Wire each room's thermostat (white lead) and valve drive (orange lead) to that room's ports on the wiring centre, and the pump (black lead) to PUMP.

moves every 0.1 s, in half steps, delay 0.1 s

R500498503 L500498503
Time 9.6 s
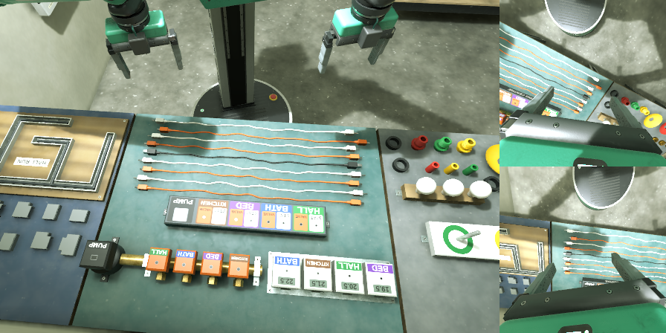C563 R443623376499600500598500522110e355582397 L555619374500600500597500523110e629575429

B504502495
B513506481
B525511463
B536515448
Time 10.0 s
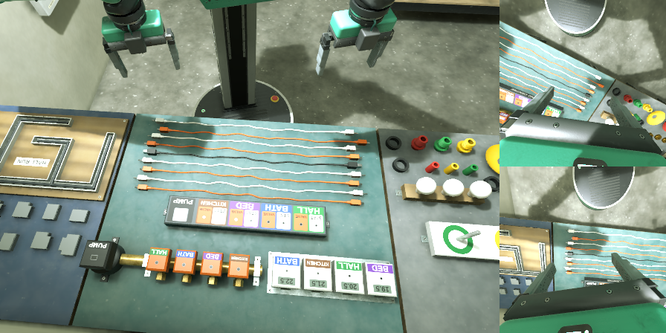C563 R441622375500600500598500518110e354582398 L553618370500600499598500519110e629575424

B543518439
B544519436
B541517440
B533514451
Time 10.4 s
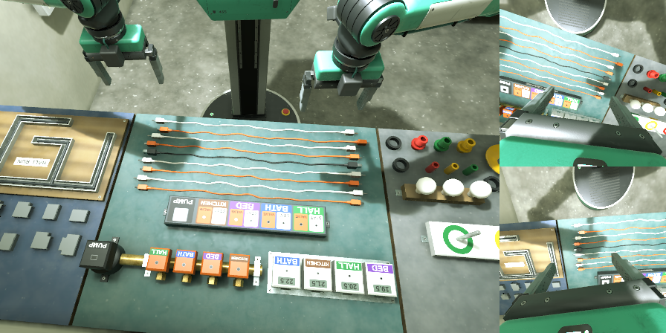C563 R432623367499600501600501501110e350582407 L541619342499600500600500502110e626575386

B522509467
B509504485
hold
hold
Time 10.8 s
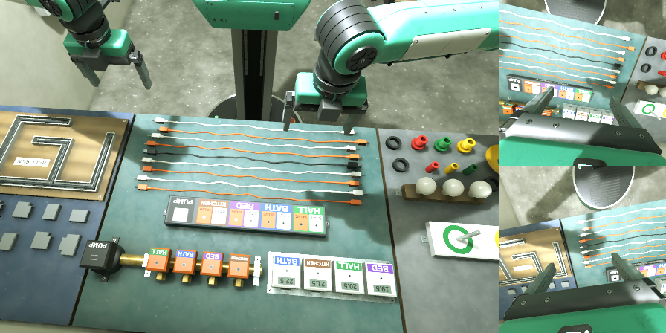C563 R427623366500600501600500493110e348582413 L533619332500600500600500494110e620574364

hold
hold
hold
hold
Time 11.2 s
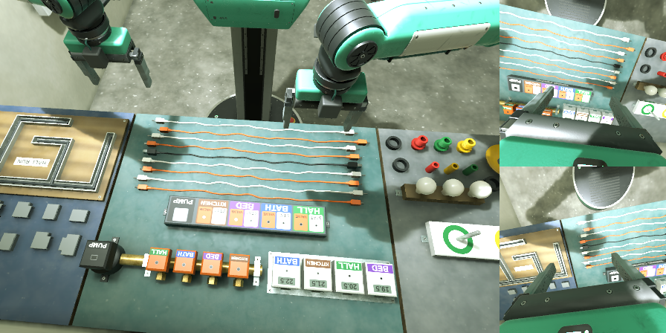C563 R427623366500600501600500493110e348582413 L533619333500600500600500494110e620575364

hold
hold
hold
hold
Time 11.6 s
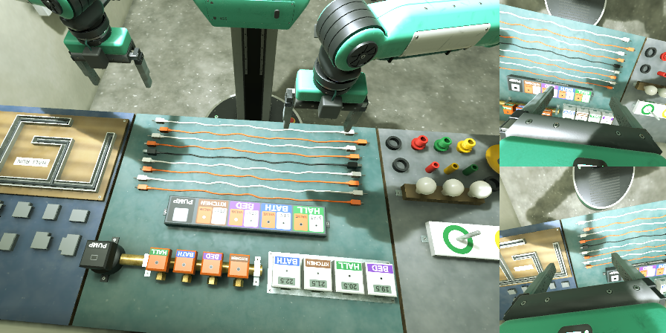C563 R427623367500600500600500493110e348582413 L533619333500600500600500494110e620575364

hold
L496500505500498503500
L489500509505498507500
L481502513506496511500e500498500
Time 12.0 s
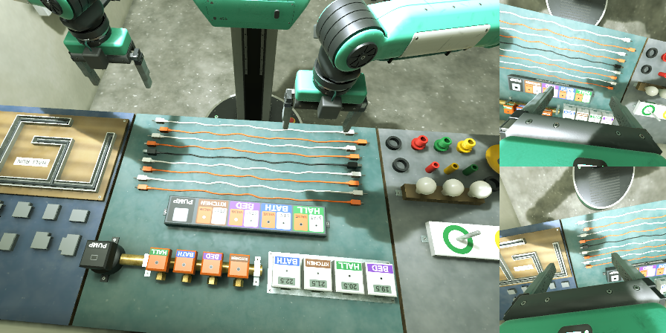C563 R427623366500600501600500493110e348582413 L533619333498600500600502495110e620575364

L473504516508492515500e500498500
L463502521511488520500e500500500
L454502526516486527500e500504500
L447498528519482530500e502500501
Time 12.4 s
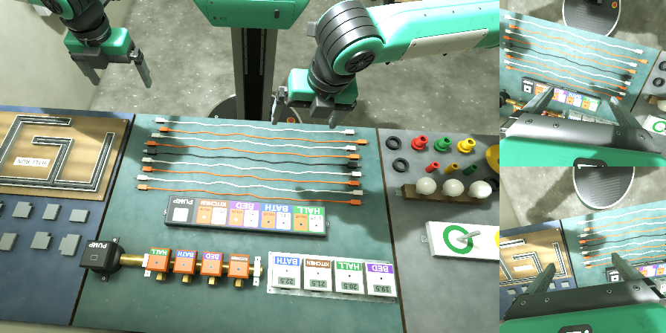C563 R427623366500600501600500493110e348582413 L526620336486599507599514502110e621575364

L443492530524478534500e502502501
L436484531527474536500e506506502
L430476529531468540500e506508502
L427468524535464541500e506506502
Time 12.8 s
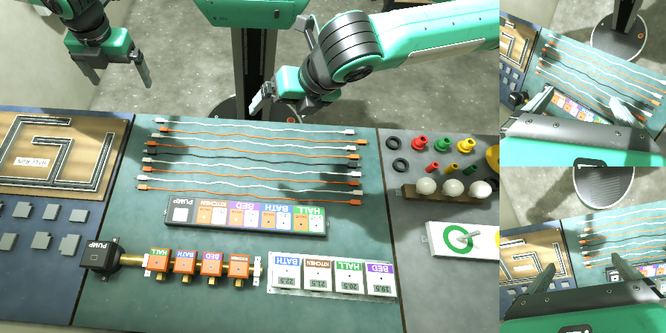C563 R427623366500600501600500493110e348582413 L513618342460589520590536523110e621575365

L426458515540458543500e503500503
L427448505547454544500e503500503
L433440492551448545500e509506505
L440436474554444544500e509506505
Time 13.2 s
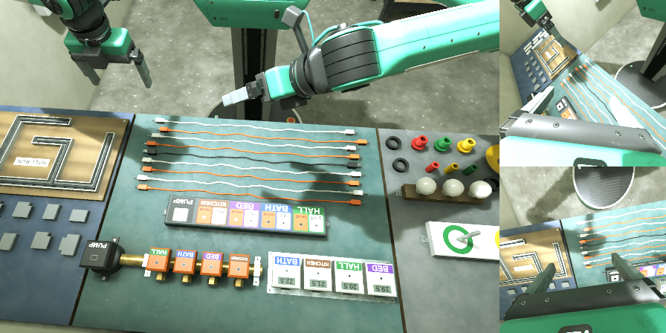C563 R427623366500600501600500493110e348582413 L497609344428564526564547561110e622574365

L450434457558440543500e507508504
L460436436564436542500e506508502
L475444420567432539500e507506504
L490454401568428538500e502504501
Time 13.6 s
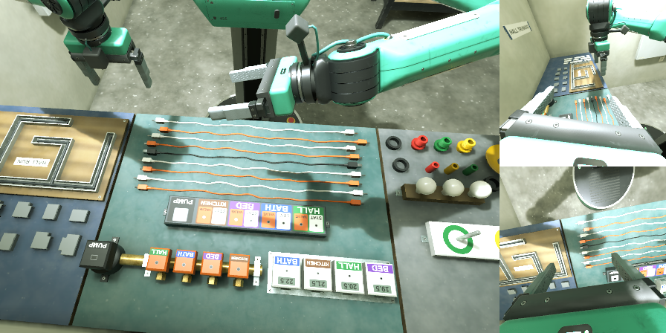C563 R427623366500600501600500493110e348582413 L487596333405530508516524596110e624575366

L505470390569428536500e500502500
L520490382569426533500
L533512380567424529500
L544532385564424524500e487496491
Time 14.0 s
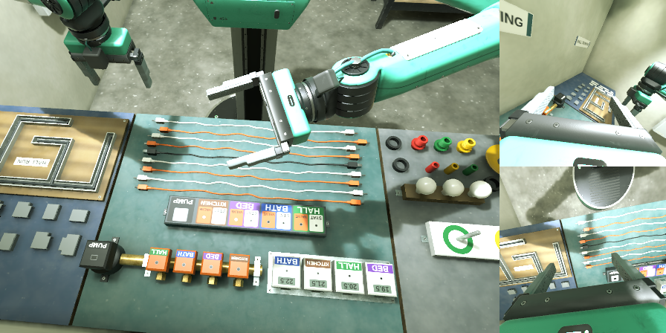C563 R427623366500600501600500493110e348582413 L490592306409512461460466585110e624574367

L554550396561426518500e479490487
L562568411559426512500e476490485
L570580426556426506500
L577588445552428501500
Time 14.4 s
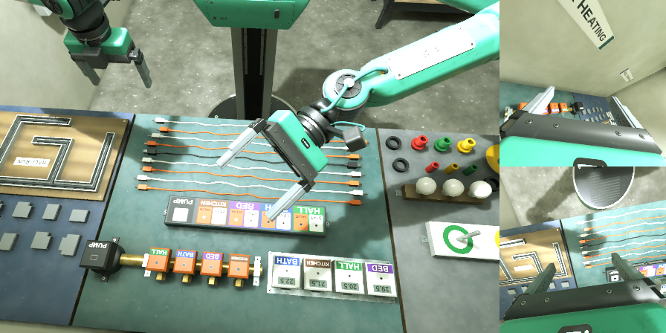C563 R427623366500600501600500493110e348581413 L500604288433525430435436540110e621573365

L584590464548430497500
L591590484546430493500
L595586500545432488500e468482485
L593576515542436486500e466478487
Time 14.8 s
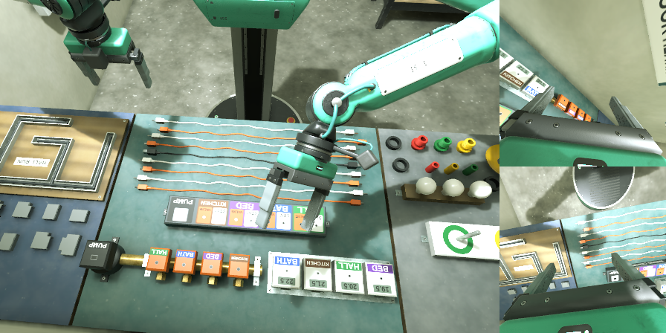C563 R427623366500600501600500493110e348581413 L518623282473553420428434480110e616570362

L590564528539438483500e466480487
L586554538534442482500e469486487
L580542543531448479500e471484488
L574530546528452480500e469482489
